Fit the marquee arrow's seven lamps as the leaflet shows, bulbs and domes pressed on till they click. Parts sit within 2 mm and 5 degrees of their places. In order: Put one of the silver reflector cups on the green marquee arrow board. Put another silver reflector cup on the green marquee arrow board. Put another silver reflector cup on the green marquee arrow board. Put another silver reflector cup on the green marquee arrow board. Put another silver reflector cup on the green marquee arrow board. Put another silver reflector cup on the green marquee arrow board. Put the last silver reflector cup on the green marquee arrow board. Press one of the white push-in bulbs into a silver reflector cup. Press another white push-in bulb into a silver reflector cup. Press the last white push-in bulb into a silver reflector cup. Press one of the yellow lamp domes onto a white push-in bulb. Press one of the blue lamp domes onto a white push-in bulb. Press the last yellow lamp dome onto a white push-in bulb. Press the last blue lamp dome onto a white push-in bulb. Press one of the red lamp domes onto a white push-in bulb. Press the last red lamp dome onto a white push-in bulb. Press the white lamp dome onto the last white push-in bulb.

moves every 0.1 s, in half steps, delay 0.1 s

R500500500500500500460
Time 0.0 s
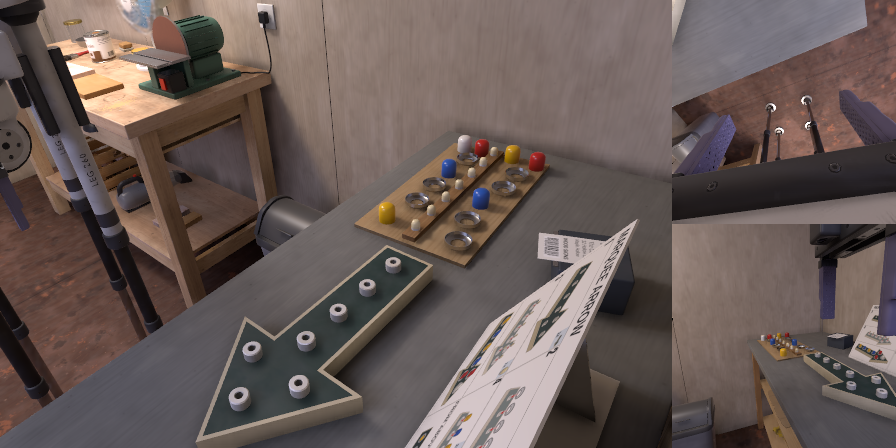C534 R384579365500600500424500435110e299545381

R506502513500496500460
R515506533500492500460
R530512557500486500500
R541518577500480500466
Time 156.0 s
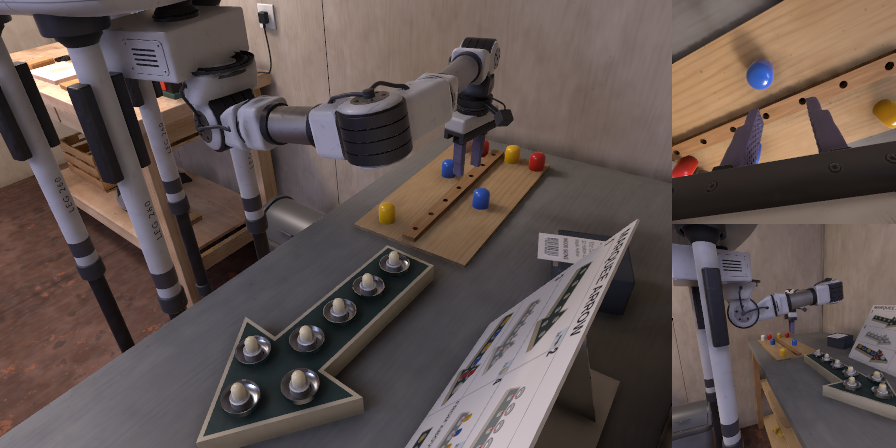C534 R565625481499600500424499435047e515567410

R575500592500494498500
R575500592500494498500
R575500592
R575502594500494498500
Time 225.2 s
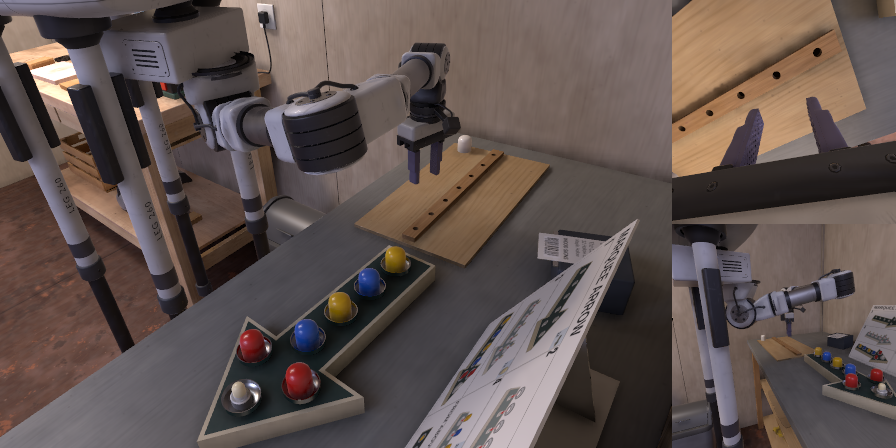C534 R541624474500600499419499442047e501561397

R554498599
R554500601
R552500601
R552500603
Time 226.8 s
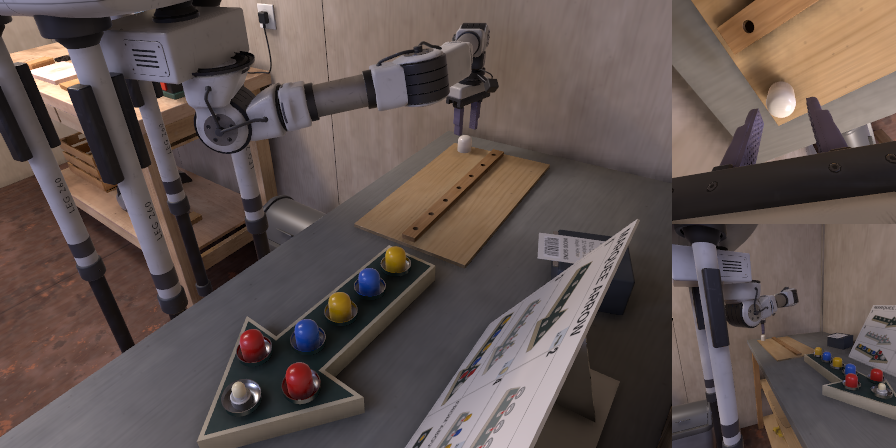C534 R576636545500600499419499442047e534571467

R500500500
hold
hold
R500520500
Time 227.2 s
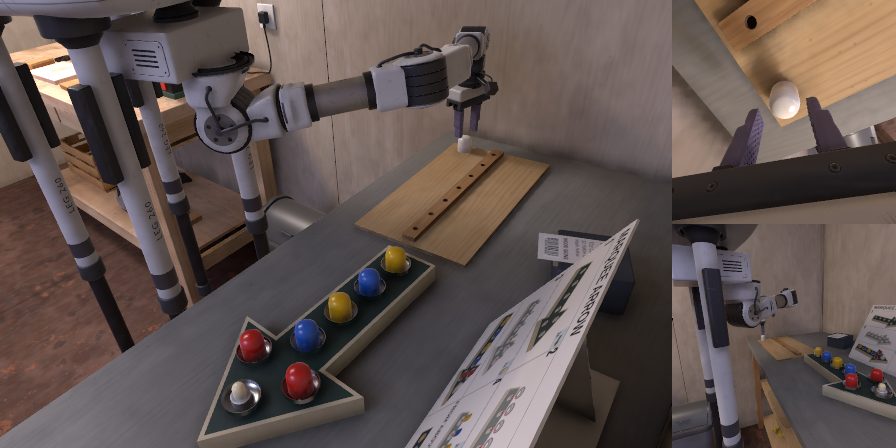C534 R577636545500600499419500442047e534572467

R500538500502500500500
R500546502
R500534500
R500518500
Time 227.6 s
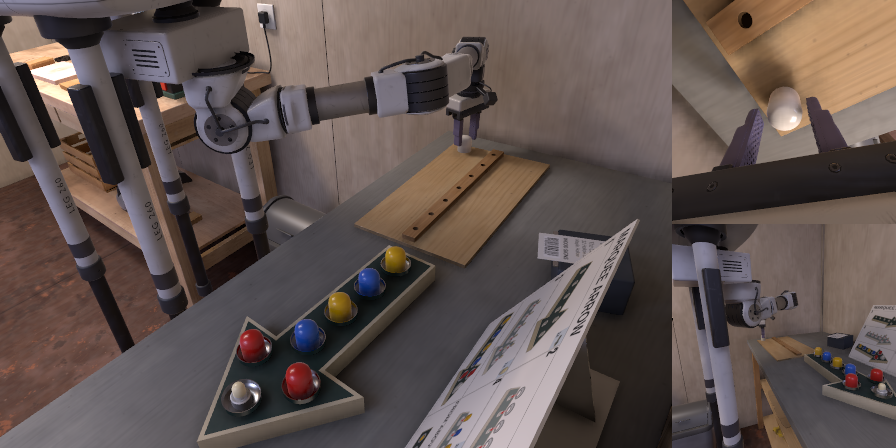C534 R577643545500600500419500442047e534575466

R500508500
hold
R500500500
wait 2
R500500500500500500460
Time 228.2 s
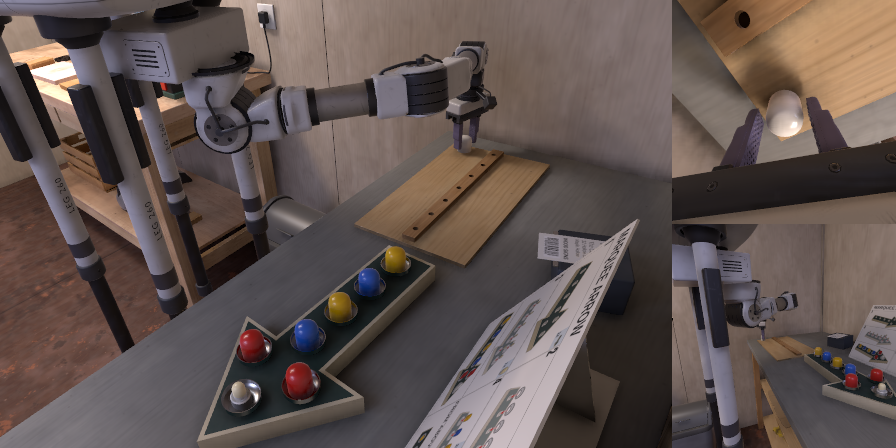C534 R577644545500600500419500442047e534576466

R500500500500500500460
R500500500500500500460
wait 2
R500500500500500500464
R500496500
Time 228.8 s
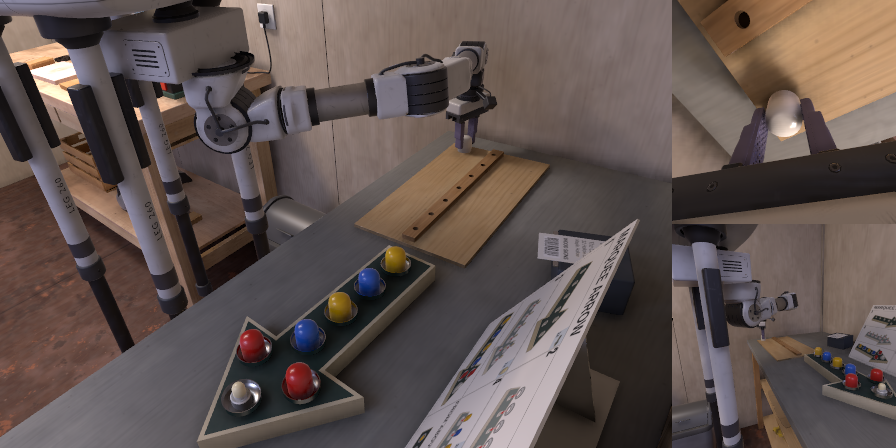C534 R577644545500600500419500442035e534576466

R500476500
R500454500
R497434495
R494426487
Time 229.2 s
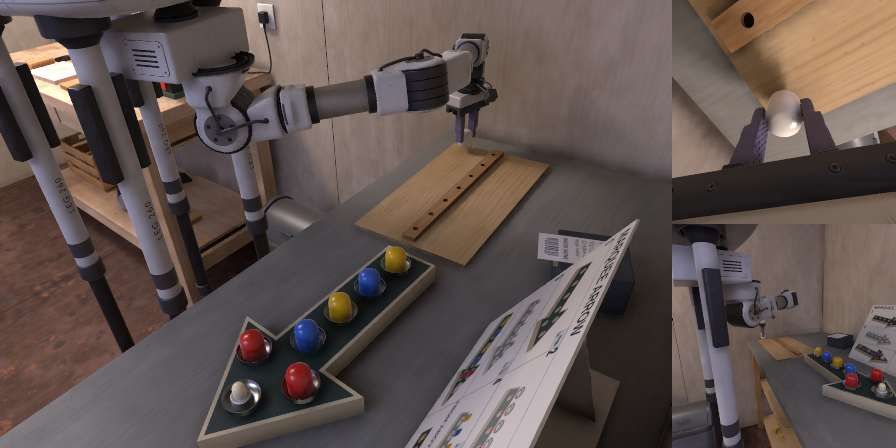C534 R576634545501600500419500442035e534572466

R484430469
R475444450
R463462424500502502500
R453476406
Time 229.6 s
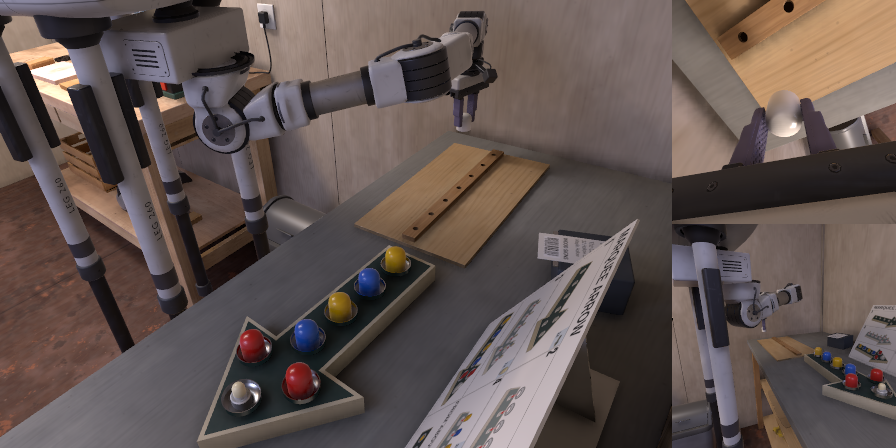C534 R571624536501600500418501442035e532565454

R449488395498504502500
R445494395
R445500395500502502500
R445500395500502502500
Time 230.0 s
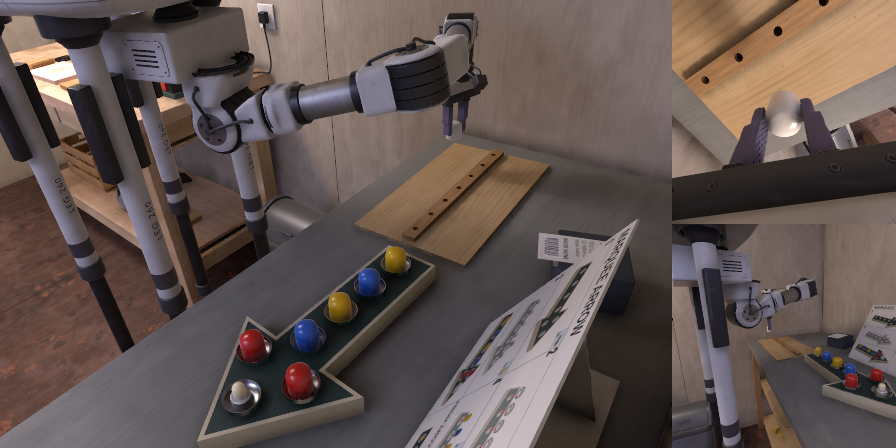C534 R560623515501600500418500443035e526561432

R445502393500504502500
R443500395
R443500395500502502500
R443502395500502502500
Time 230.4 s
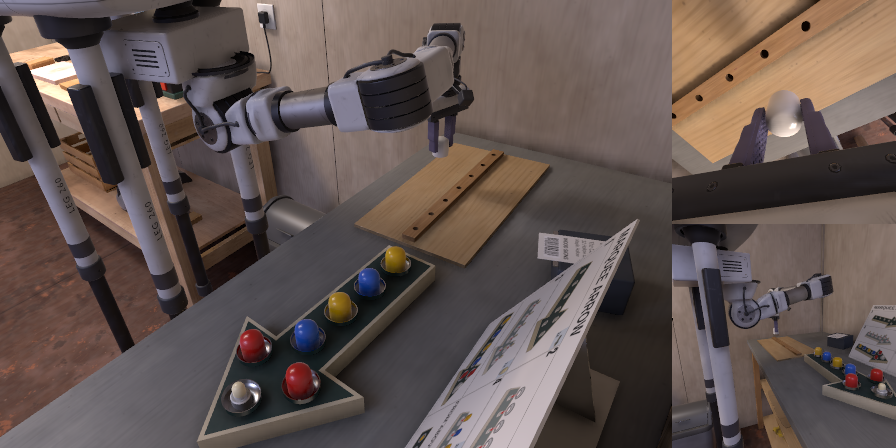C534 R548623494500600500416500445035e514560411

R443502395
R442502397500504502500
R442500397
R442500397
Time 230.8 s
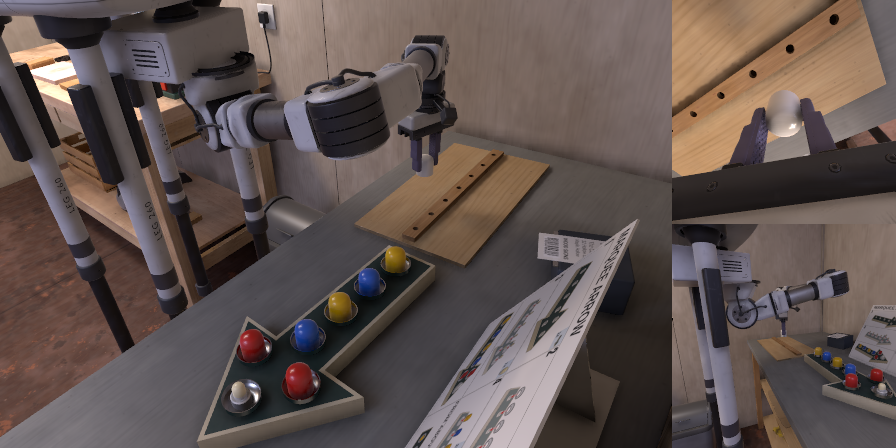C534 R536623473500600500415500447035e495560393

R442500397500502500500
R442500397498504500500
R442500397
R440500398500502502500
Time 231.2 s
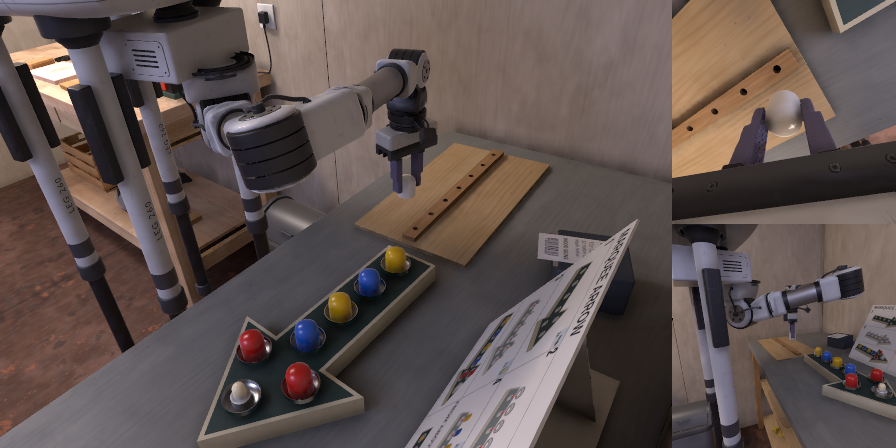C534 R524623453500600500414500448035e470562380

R440500398500502502500
R440500398500504502500
R442500399
R442500399
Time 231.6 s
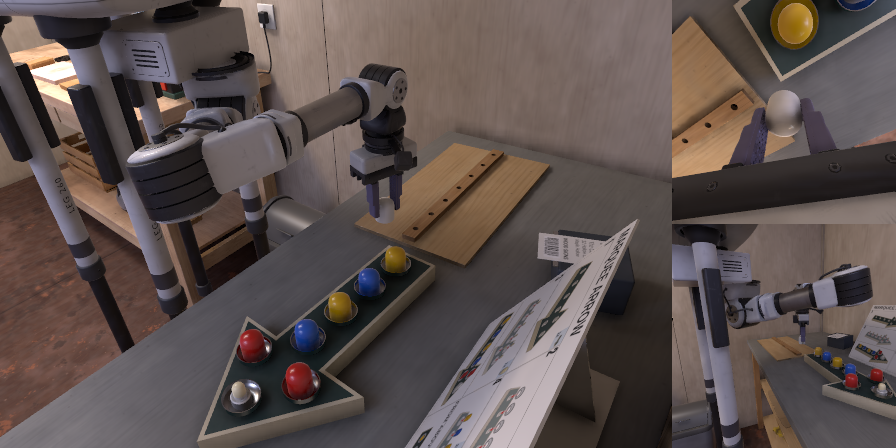C534 R511623432500600501413500450035e441567375

R440500398498502500500
R438500400498504500500
R438500400
R440500398500504502500
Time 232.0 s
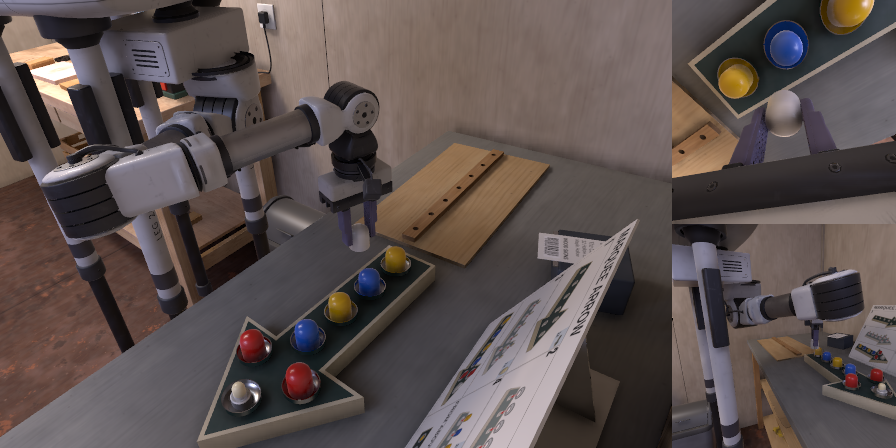C534 R498623412500600500413500451035e414572379

R440500398
R440500400
R438500400498502500500
R438500400498504500500
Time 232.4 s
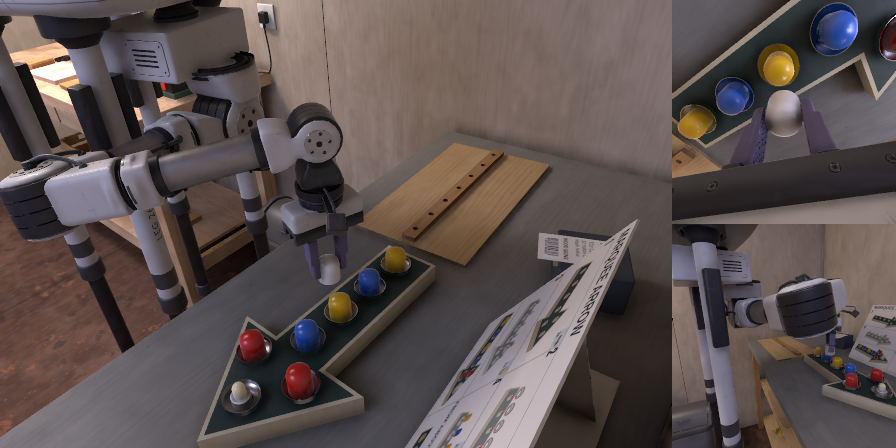C534 R485623392500600501412500453035e396577388

R436500400e439480544
R438500402e450472539
R436498400498502502500
R438500402500504500500
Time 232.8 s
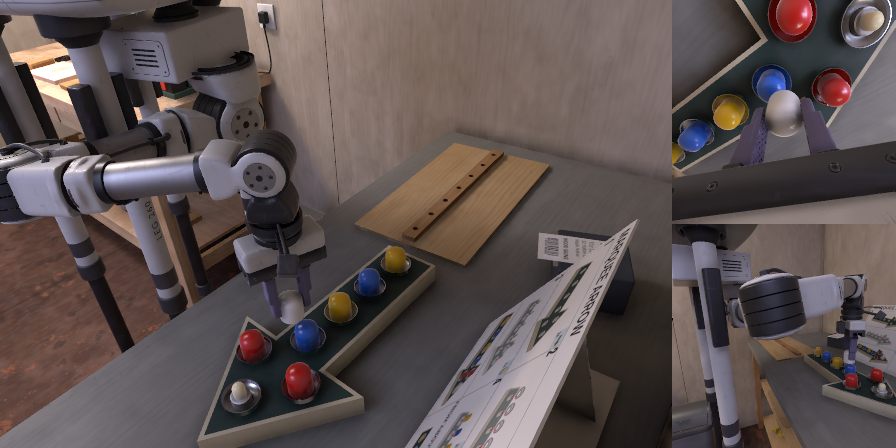C534 R471622372500600500411500454035e385574396

R439504406500504500500
R446508415
R455508433498502502500
R469508451
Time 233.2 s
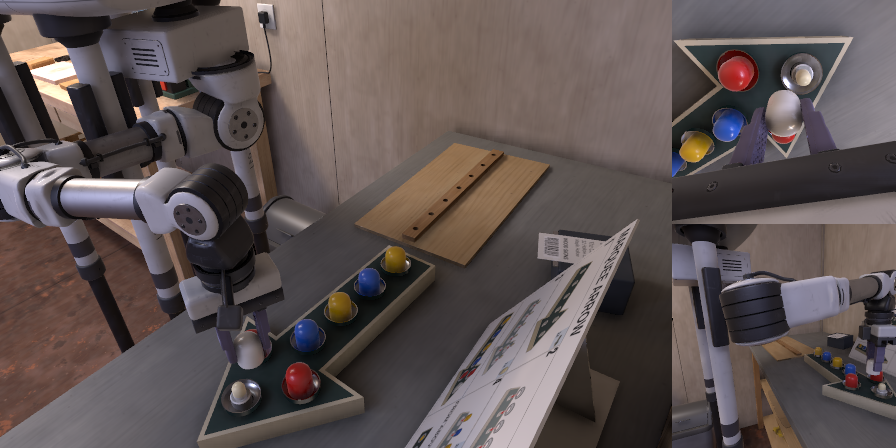C534 R459624354500600501410500456035e382576399

R484506473
hold
hold
hold
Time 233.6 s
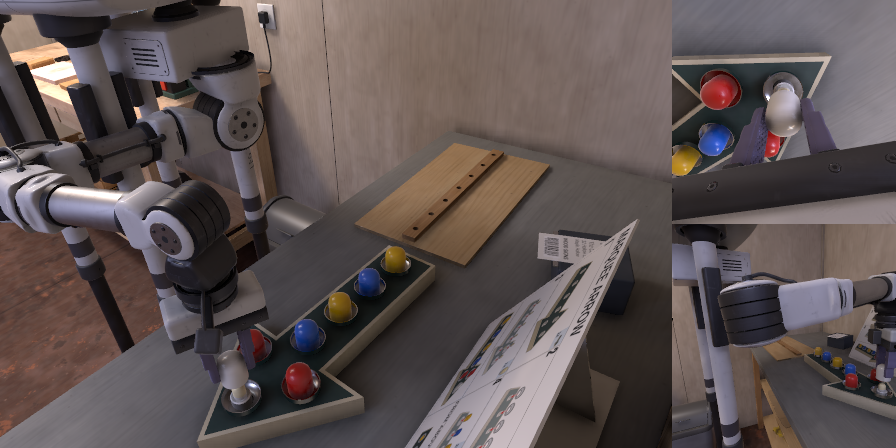C534 R457625352499600500410499456035e381576399

R502518500
R502538500498500498500
R502546500
R500538500
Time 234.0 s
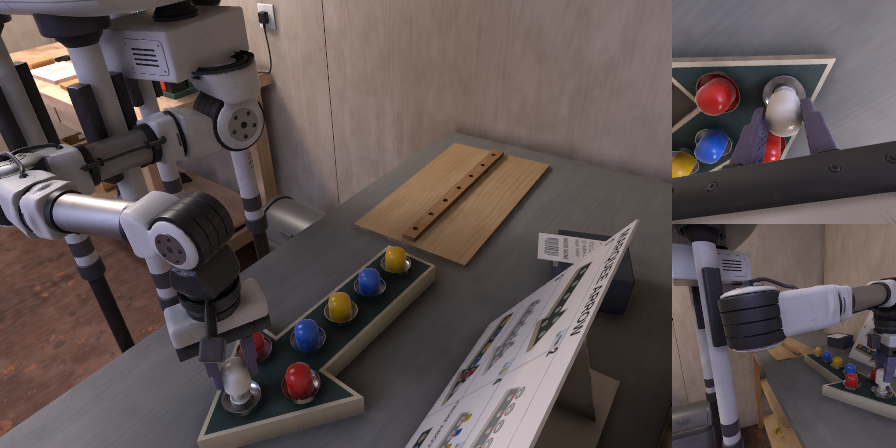C534 R457631352500600500410500456035e381580399

R500528500
R500522500
R500518500
R500522500
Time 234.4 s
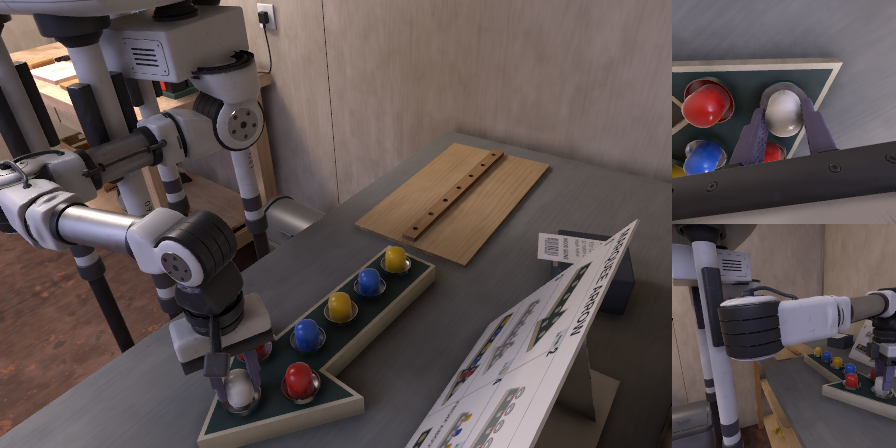C534 R457635352500600500410500456035e381582399

R500520500
R500518500
R502522500
R502526500
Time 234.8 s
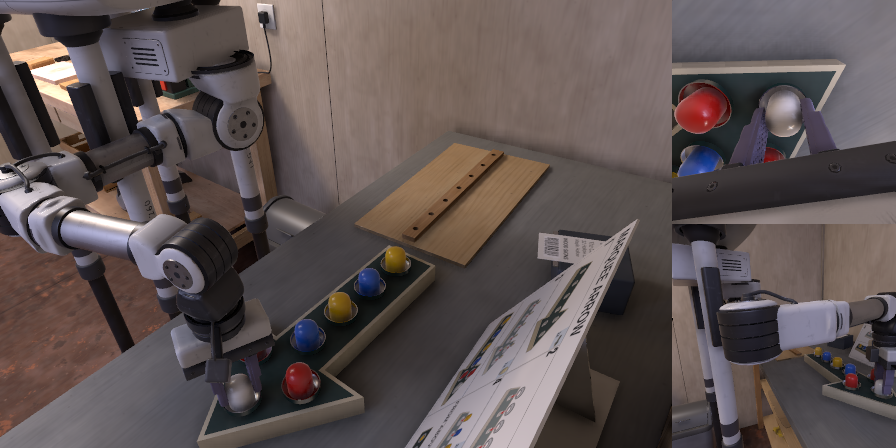C534 R457637352500600499410500456035e380583400

hold
R502522500502500500500
R502514500
R502504500
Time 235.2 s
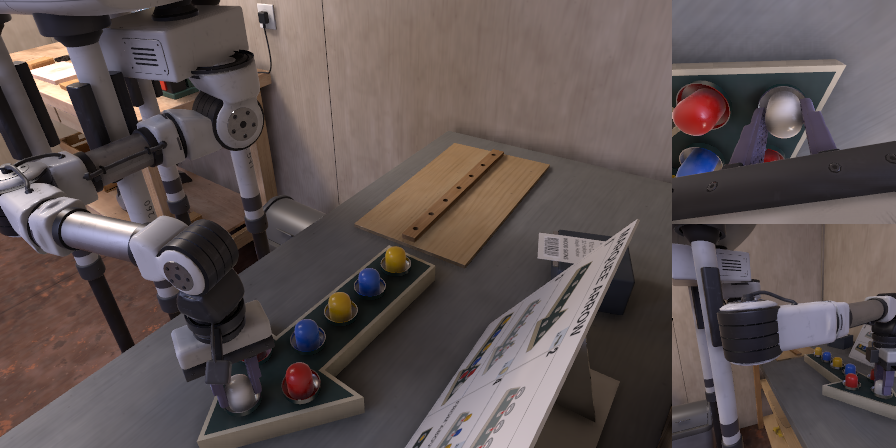C534 R457637352500600499410500457035e381583400

R502498500
R502494500
R502492500
hold
hold
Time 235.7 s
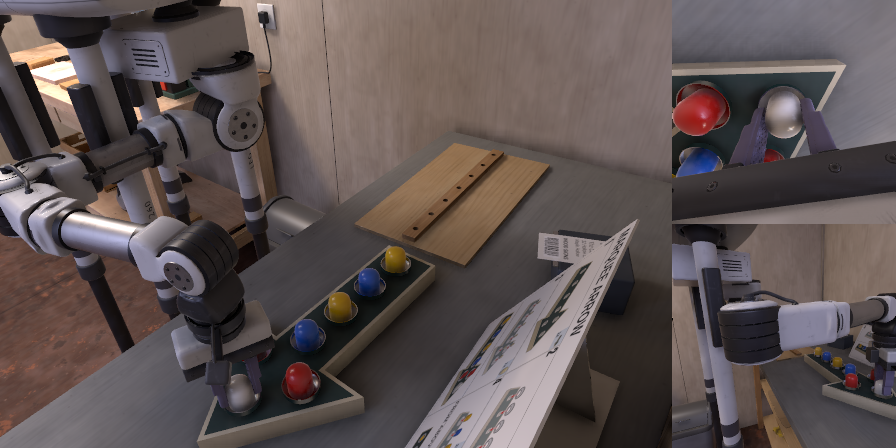C534 R457637352500600499410500457035e380583400

R502492502502500500525
hold
hold
hold
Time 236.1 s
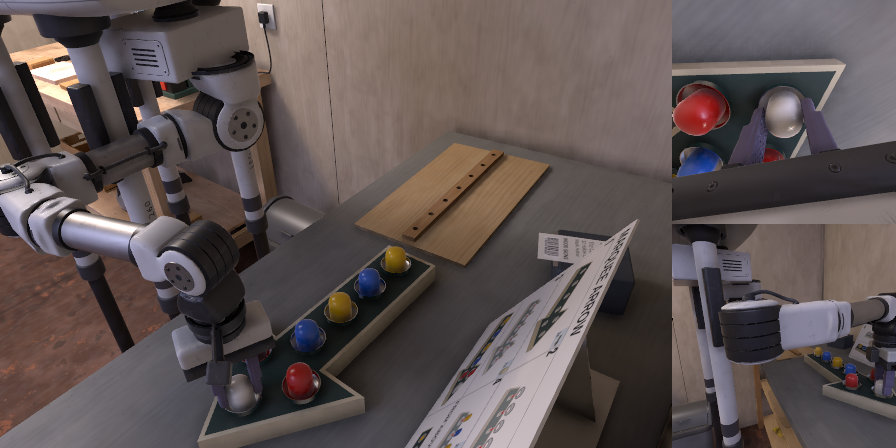C534 R458636352500600500410500457057e381582399

R498502498500500500500
hold
R500500500e500518500
Re504544499
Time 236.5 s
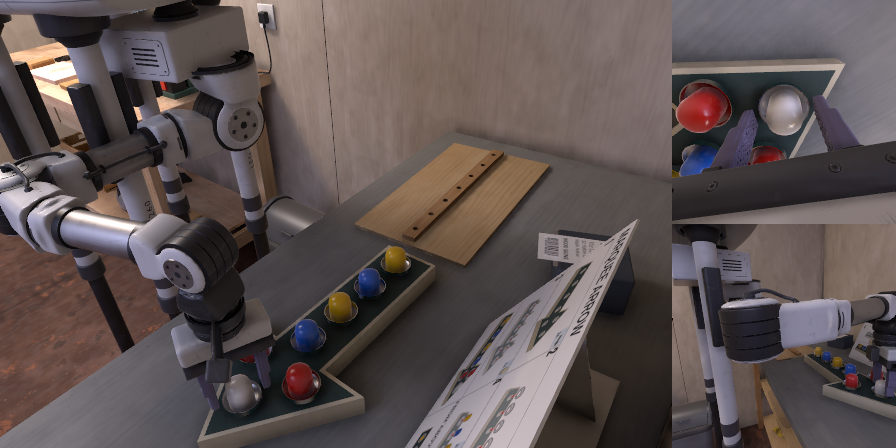C534 R457636352500600500410500457060e381583399

Re508564497
Re508562499
Re512566500
R500494500e514550498
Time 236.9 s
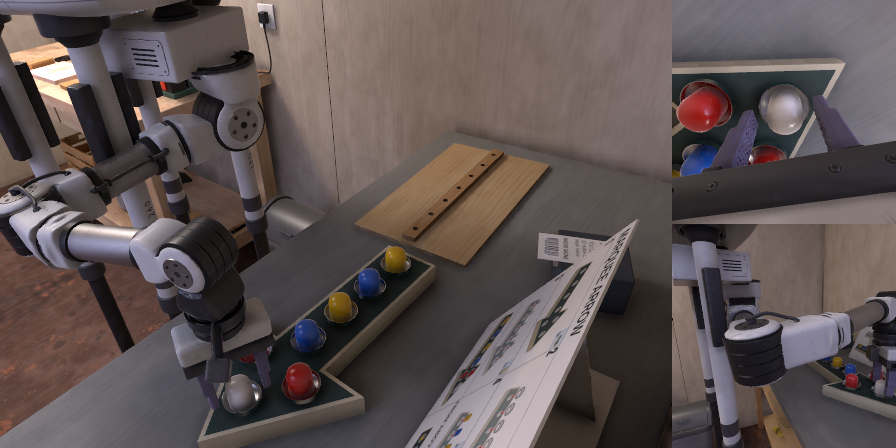C534 R457636352500600500410500457060e382596399

R500476500e507504495
R500452500
R497424504
R498412512
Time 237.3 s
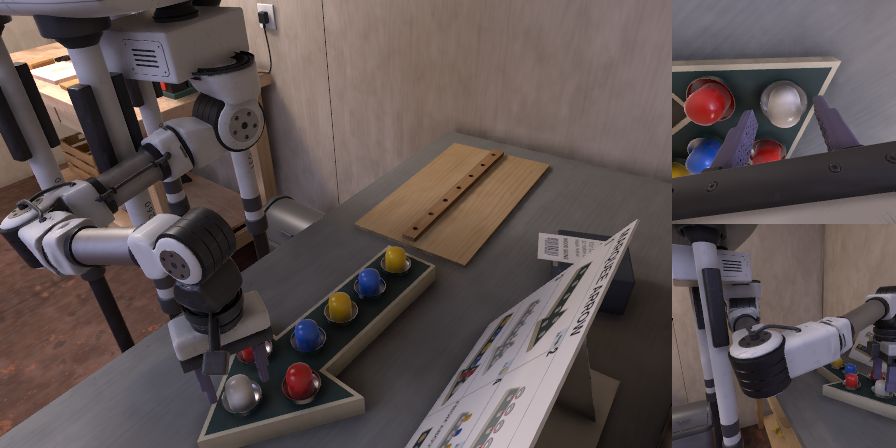C534 R457630352500600500410500457060e383593398

R497414524
R494426538
R490444553
R490460567
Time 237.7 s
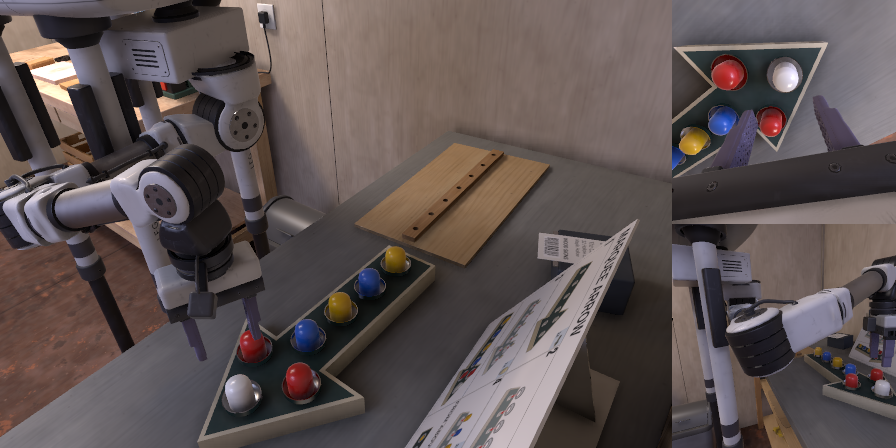C534 R457613358500600500410500457060e382585399

R488478583
R486492593
R486500593e478528525
R488500579e490542515
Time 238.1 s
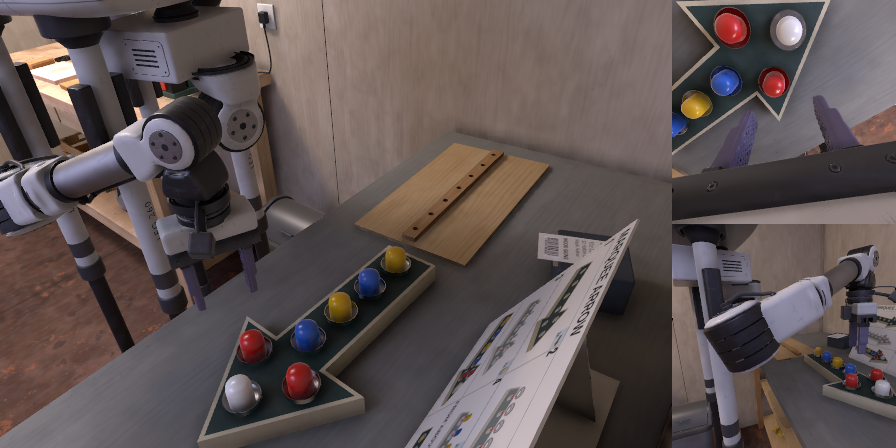C534 R455609375500600499410500457060e376586404

R493502546e499528506
R497502518e500512502
hold
hold
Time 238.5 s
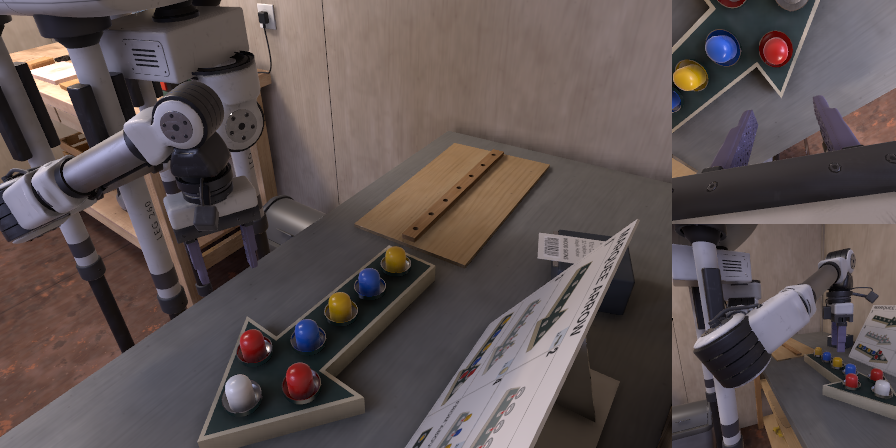C534 R454609383500600500410500457060e376590405

hold
hold
hold
hold
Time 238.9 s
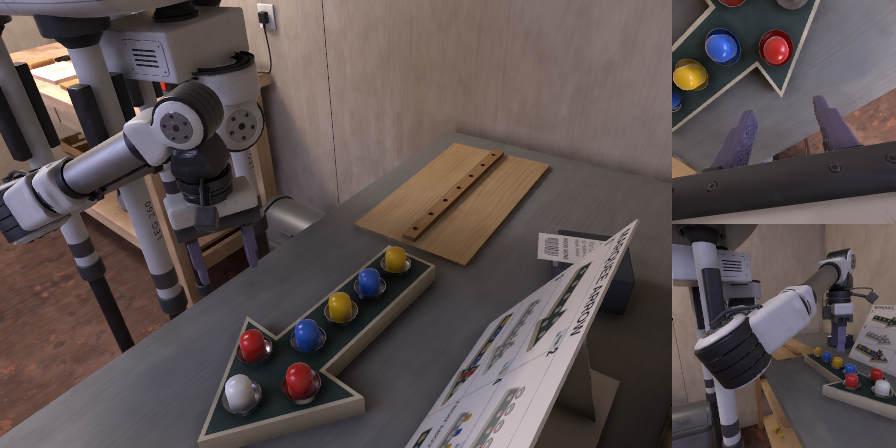C534 R454609383500600500410500457060e376590405

hold
hold
hold
hold
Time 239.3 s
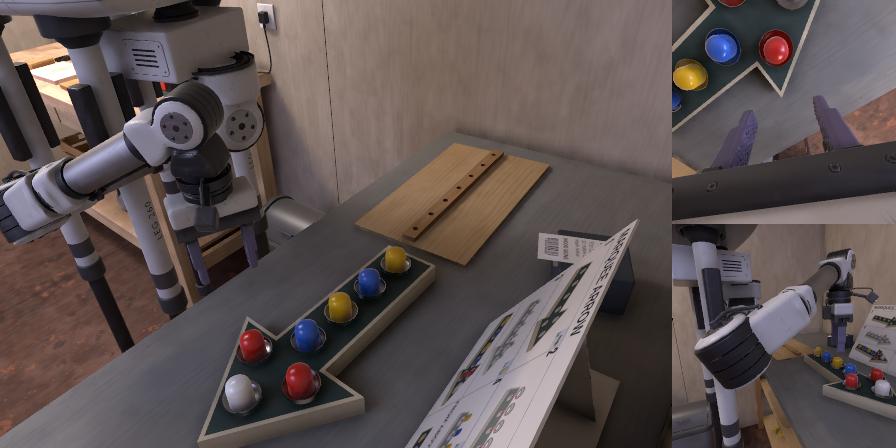C534 R454609383500600500410500457060e376590405

done
